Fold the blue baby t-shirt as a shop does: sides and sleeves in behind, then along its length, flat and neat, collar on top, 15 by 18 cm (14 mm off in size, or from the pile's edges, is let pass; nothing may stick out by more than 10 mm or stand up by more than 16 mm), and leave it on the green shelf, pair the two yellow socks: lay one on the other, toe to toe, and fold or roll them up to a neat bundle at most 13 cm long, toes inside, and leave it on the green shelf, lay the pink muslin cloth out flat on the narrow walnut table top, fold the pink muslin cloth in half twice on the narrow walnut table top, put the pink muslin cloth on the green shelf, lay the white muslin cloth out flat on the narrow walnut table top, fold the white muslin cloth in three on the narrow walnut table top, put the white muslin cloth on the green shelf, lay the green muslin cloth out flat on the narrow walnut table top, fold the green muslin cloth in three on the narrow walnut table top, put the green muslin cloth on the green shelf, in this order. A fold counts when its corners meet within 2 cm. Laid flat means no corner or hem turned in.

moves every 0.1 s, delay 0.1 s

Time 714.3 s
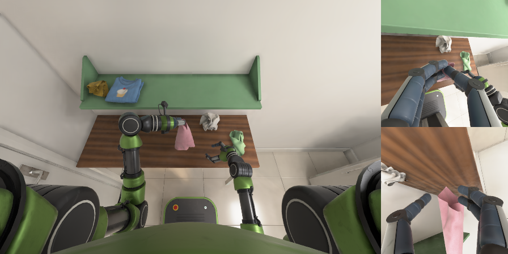C558 R534692324439568540451507413051t500465646i512533647m488533647e559647200 L492637338542573554591468472000t500507646i512497647m488496647e449655245

R476467503502494514500
R471471504502494515500
R469479505502494514500
R469487506502495511500
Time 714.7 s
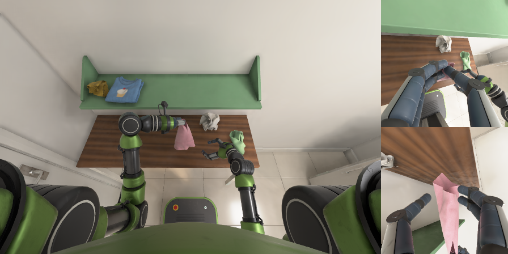C558 R526682325427557538455502411051t500465646i512533647m488533647e560648203 L492637338542573554591468472000t500507646i512497647m488496647e449655245

R471494508502497508500
R474498509501498504500
R480500508
R485501506
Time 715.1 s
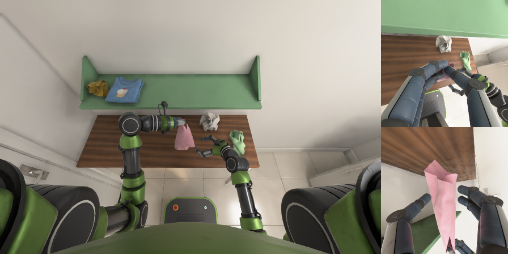C558 R516680328421550536459500409051t500465646i512533647m488533647e564649207 L492637338542573554591469472000t500507646i512497647m488496647e449655245

hold
hold
hold
hold
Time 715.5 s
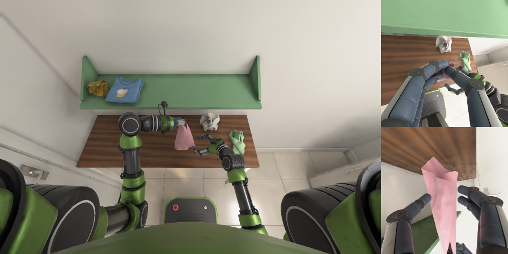C558 R514680329421550536459500409051t500465646i512533647m488533647e565650208 L492637338542573554591468472000t500507646i512497647m488496647e449655245

hold
hold
R500500499
hold
R501500499
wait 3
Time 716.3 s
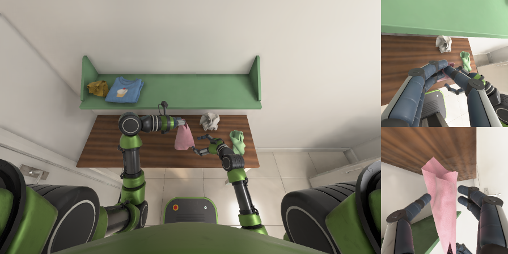C558 R515681329421550536459500409051t500465646i512533647m488533647e564650208 L492637338542573554591468472000t500507646i512497647m488496647e449655245

hold
hold
hold
hold
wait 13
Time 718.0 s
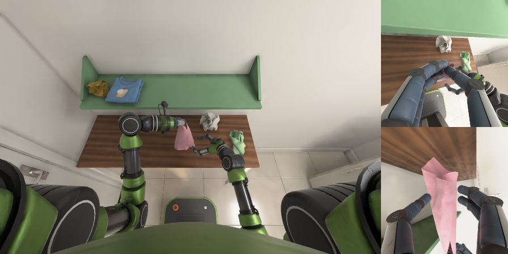C558 R515681329421550536459500409051t500465646i512533647m488533647e564650208 L492637338542573554591468472000t500507646i512497647m488496647e449655245

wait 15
R499501499
R497502500
R494503501
R492504502
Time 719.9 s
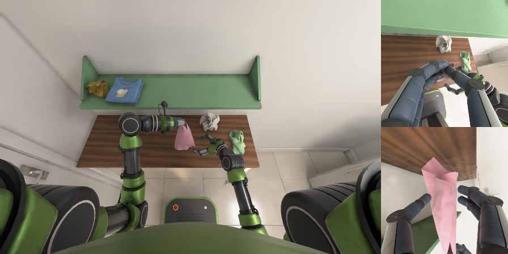C558 R514681330421550536459500409051t500465646i512533647m488533647e565650209 L492637338542573554591468472000t500507646i512497647m488496647e449655245

R490506503
R489507503
R488507504
R489507503
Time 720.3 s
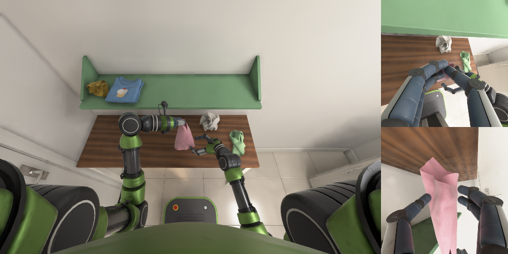C558 R511684331421550535459500409051t500465646i512533647m488533647e566651211 L492637338542573554591468472000t500507646i512497647m488496647e449655245

R492505503
R494504501
hold
hold
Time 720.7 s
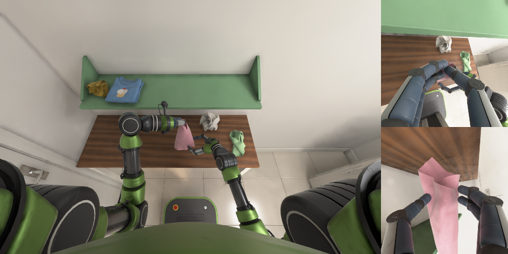C558 R508685332421550535459500409051t500465646i512533647m488533647e567651212 L492637338542573554591468472000t500507646i512497647m488496647e449655245

hold
hold
Rt500505500i500495500m500495500
hold
Rt500505500i500495500m500495500
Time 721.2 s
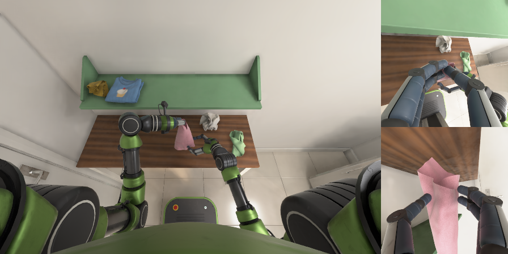C558 R508685332421550536459500409043t500469646i512530647m488530647e567651213 L492637338542573554591468472000t500507646i512497647m488496647e449655245

Rt500505500i500494500m500494500
Rt500505500i500494500m500494500
Rt500505500i500494500m500494500
Rt500505500i500494500m500494500
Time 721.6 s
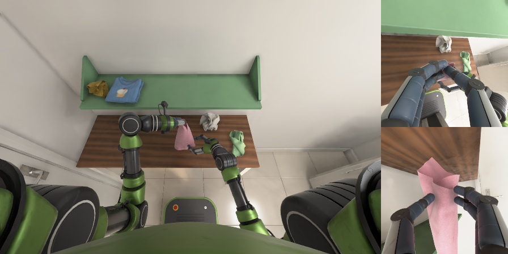C558 R508685332421550536459500409033t500474646i512524647m488524647e567651213 L492637338542573554591468472000t500507646i512497647m488496647e449655245

Rt500505500i500494500m500494500
Rt500505500i500494500m500494500
Rt500505500i500494500m500494500
Rt500505500i500494500m500494500
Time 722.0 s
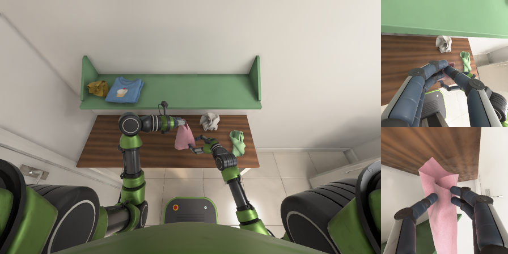C558 R508685332421550536459500409021t500480646i512517647m488518647e567651213 L492637338542573554591468472000t500507646i512497647m488496647e449655245

Rt500505500i500494500m500494500
Rt500505500i500494500m500494500
Rt500505500i500494500m500494500
Rt500505500i500494500m500494500
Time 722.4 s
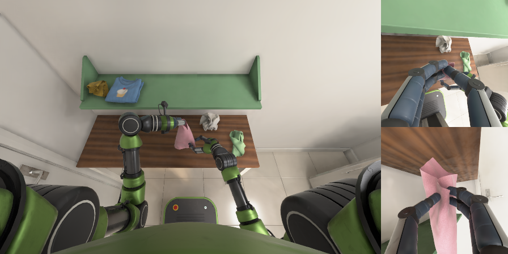C558 R508685332421550536459500409008t500486646i512511647m488511647e567651213 L492637338542573554591468472000t500507646i512497647m488496647e449655245

Rt500505500i500494500m500494500
Rt500505500i500494500m500494500
Rt500505500i500494500m500494500
Rt500505500i500494499m500494499
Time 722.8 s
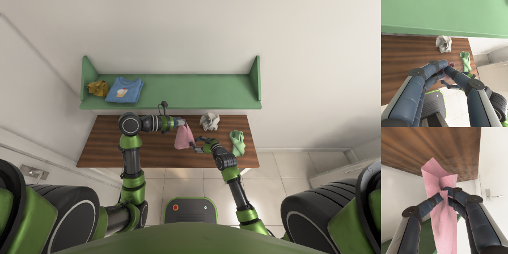C558 R508685332421550536459500409000t500491646i512505647m488505647e567651213 L492637338542573554591468472000t500507646i512497647m488496647e449655245

Rt500506500
Rt500507499
Rt500510495i500491496m500491496
Rt500518490i500483492m500483492
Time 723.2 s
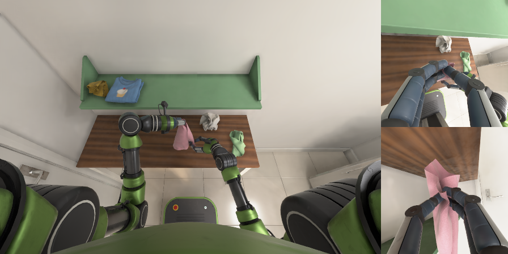C558 R508685332421550536459500409000t500492647i512504648m488505648e567651213 L492637338542573554591468472000t500507646i512497647m488496647e449655245

Rt500525484i500477488m500477488
Rt500525485
hold
Ri500480489m500479489
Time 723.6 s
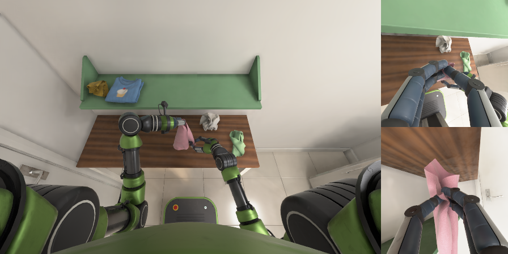C558 R508685332421550536459500409000t500493646i512502647m488503647e567651213 L492637338542573554591468472000t500507646i512497647m488496647e449655245

hold
hold
hold
R500497499500501499500 L498498499500500501500
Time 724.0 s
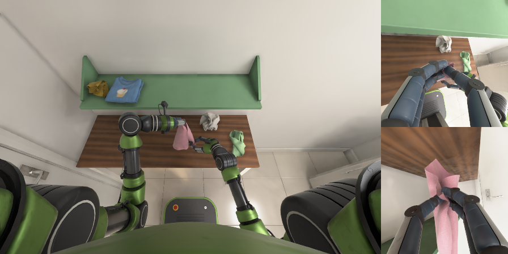C558 R508685332421550536459500409000t500493646i512502647m488503647e567651213 L492637338542573554591468472000t500507646i512497647m488496647e449655245

R501495499500501498500 L495497498501500501500
R501492499501501496500 L490495498502501502500
R501489499501501494500 L485494497503501502500
R502485498501501492500 L480493497504502503500
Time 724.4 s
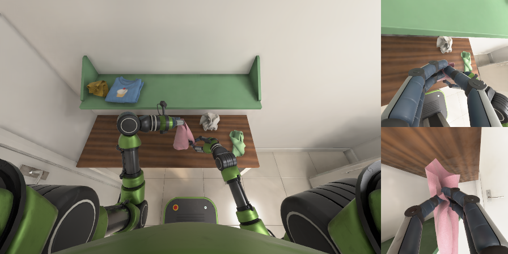C558 R509683332423553537458502409000t500493646i512502647m488503647e567651212 L490636337541573555591470471000t500507646i512497647m488496647e449655245

R502480498501501490500 L475494497506502504500
R503477498501502488500 L470495496507503505500
R503473499502502487500 L467498496507503506500
R504471499502503486500 L464503495508503506500
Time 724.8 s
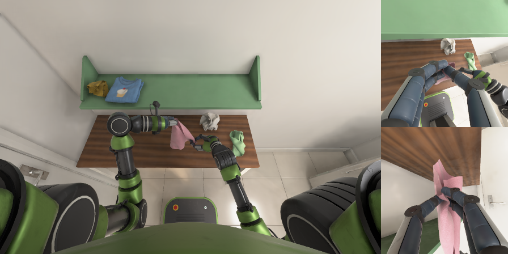C558 R509677332431561538457508410000t500493646i512502647m488503647e569651213 L481634337540571559591477466000t500507646i512497647m488496647e449655245

R504469499502503485500 L464508495508503506500
R503470500502503485500 L465512494508503506500
R501470500502503486500 L467515494508503506500
R499473500501503486500 L469519494507503506500
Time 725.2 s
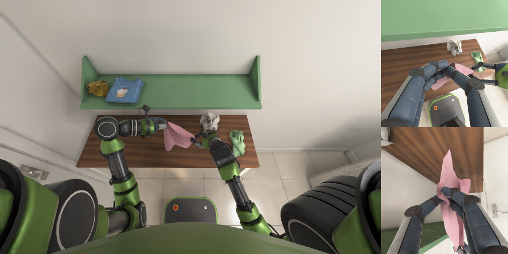C558 R511668332443571542456517412000t500493646i512502647m488503648e570652217 L470638336537568563591486462000t500507646i512497647m488496647e449655241

R497475500501502486500 L471524494507503506500
R495477500501502486500 L474527494507503506500
R494480499502502486500 L476529494508503506500
R492483499501502486500 L479528494507503505500
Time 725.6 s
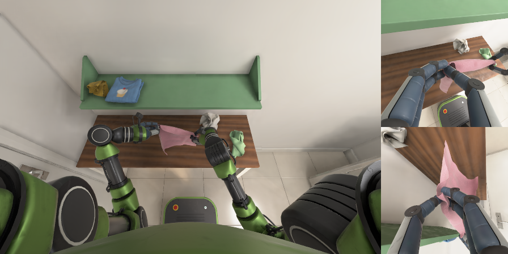C558 R510661332455578544457525413000t500493646i512502647m488503648e569654224 L461646334536565568590495457000t500507646i512498647m488496647e451655235

R490486499501502487500 L482527494507502505500
R490490500501502489500 L486523495506502505500
R491492500501502491500 L489520496505502504500
R493494500501501493500 L492515497503501503500
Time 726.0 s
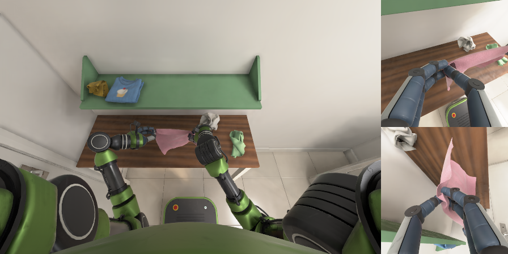C558 R507657333468583546459532414000t500493646i512502647m488503648e567655231 L455654333535561571589503455000t500507646i512498647m488496647e454655230

R495496499 L495511497502501502500
hold
R498499499500500499500 L499503498501500501500
hold
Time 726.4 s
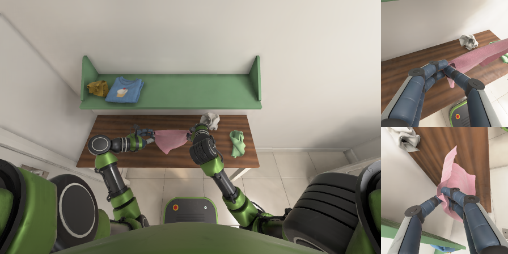C558 R506656333470583546460533415000t500493646i512502647m488503648e565655233 L454657333534561572589504454000t500507646i512498647m488496647e455655229

hold
hold
hold
R501501496 L500500496
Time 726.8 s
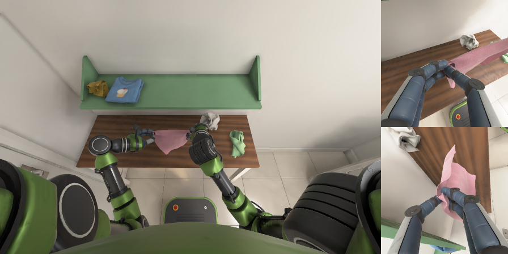C558 R506656333470584546460533415000t500493646i512502647m488503648e565655234 L454657333534560572589505455000t500507646i512498647m488496647e455654229

R501503493 L500501493
R501506488500500499500 L500502489501500500500
R501509484 L501504485
R501513481499501499500 L500507481
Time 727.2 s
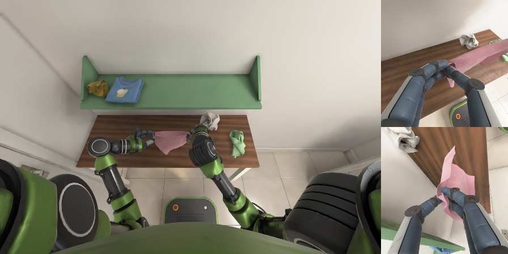C558 R506658330471584546460533415000t500493646i512502647m488503648e567655231 L454657330534560572589505455000t500507646i512498647m488496647e457654226

R501517479498500499500 L500510478501500500500
R501521479498500498500 L500513478502500500500
R501524480498500498500 L500516480
R501526485498500498500 L500518485
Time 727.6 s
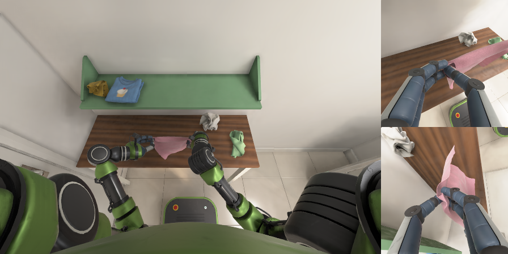C558 R506664324473585545461533414000t500493646i512502647m488503648e572654228 L454661324534559573589505455000t500507646i512498647m488496647e462652220

R500528491498500498500 L500520491501500501500
R500528499499499497500 L500522499500501503500
R500530505500497497500 L500524507499502504500
R500530511500497497500 L500525514498503505500
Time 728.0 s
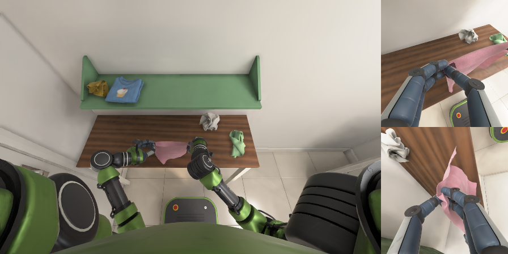C558 R506673323475586543462532413000t500493646i512502647m488503648e574653226 L454668323533559573588508454000t500507646i512498647m488496647e463652218

R500531516500496497500 L500527519497503506500
R500530519500496497500 L500528522497503506500
R500530521500496496500 L500528523497503506500
R500528521 L500528523498503505500
